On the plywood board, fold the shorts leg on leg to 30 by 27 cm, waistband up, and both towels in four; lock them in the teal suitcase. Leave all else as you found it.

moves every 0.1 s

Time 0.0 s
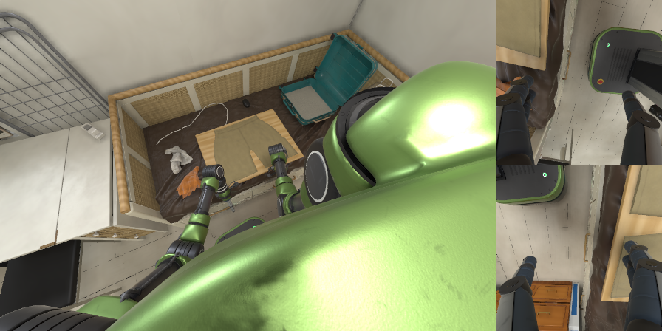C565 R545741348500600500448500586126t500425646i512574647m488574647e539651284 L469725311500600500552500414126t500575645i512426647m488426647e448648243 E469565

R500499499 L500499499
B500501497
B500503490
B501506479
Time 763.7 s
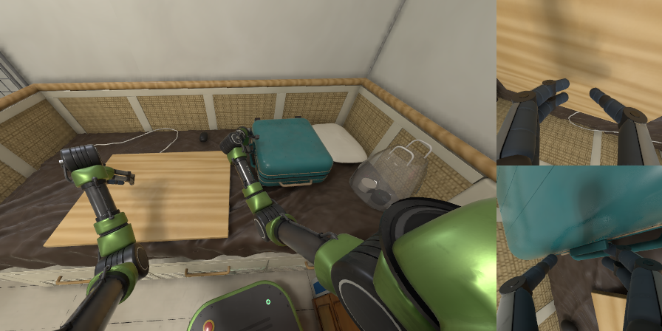C546 R507644425537577551491558419067t500458646i512543647m488541647e523639309 L372642356518590540403522492030t500524645i512477646m488477646e415637275 E482546

R502498499t500499499
R502497499
R502496499t500498499
R501495500t500498500
R501495500
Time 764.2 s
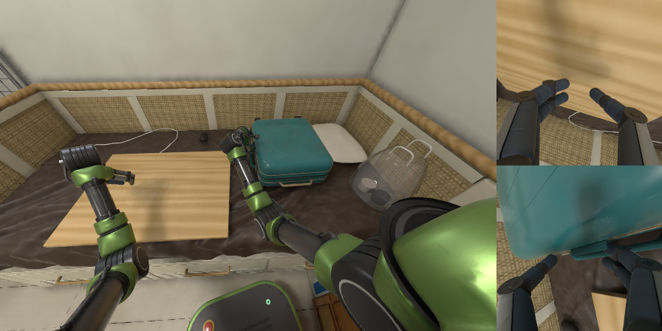C546 R507644425537577551492558419067t500458645i512543647m488541647e523638309 L372642356518590540403522492030t500524645i512477646m488477646e415637275 E482546

R501495500
R502496499t500498500
R502495499i500499500
R501495499t500499500
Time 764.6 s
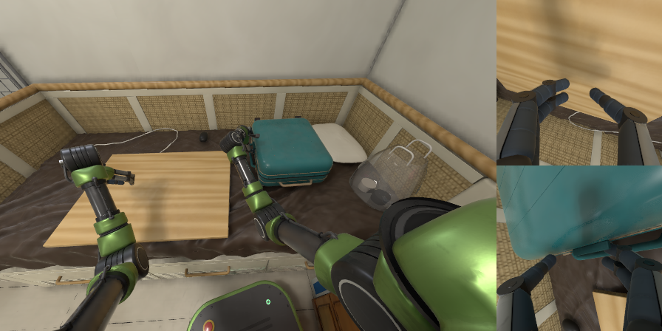C546 R507643425537577551491558419069t500456645i512544647m488541647e523638310 L372642356518590540403522492030t500524645i512477646m488477646e415637275 E482546

R501494499t500500501
Rt500501500i500497499
Rt500501500i500496499
Ri500495499
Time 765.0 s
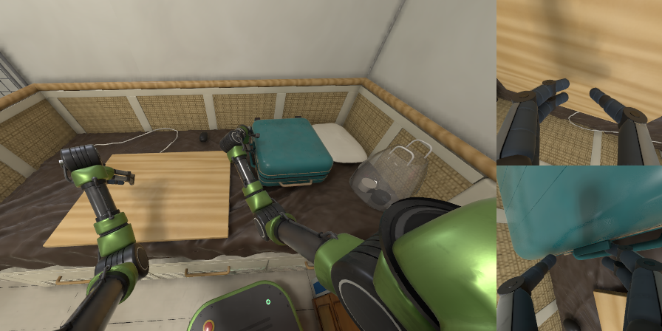C546 R508642425537577552491558419069t500457645i512545647m488541647e523638310 L372642356518590540403522492030t500524645i512477646m488477646e415637275 E482546

Ri500495499
Ri500494499
hold
Ri500494500
R500496499i500494500
R500495499
R501494499i500493499
hold
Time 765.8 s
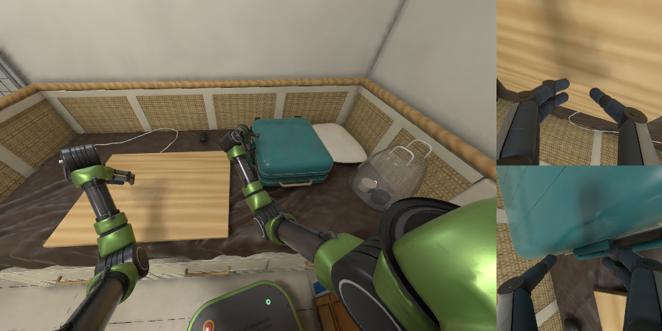C546 R507641425537577552491558419069t500457645i512544647m488541647e523638310 L372642356518590540403522492030t500524645i512477646m488477646e415637275 E482546

Ri500492499
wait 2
R500498499
R500500499
R500501499i500492500
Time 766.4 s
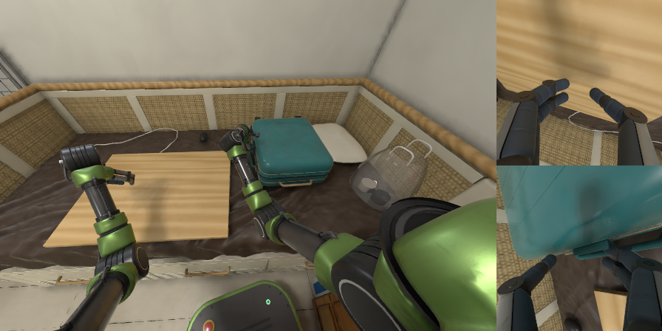C546 R508641425537577552491558419068t500457645i512542646m488541647e523638310 L372642356518590540403522492030t500524645i512477646m488477646e415637275 E482546

R500502499
R500503499
R500503499
R500503499
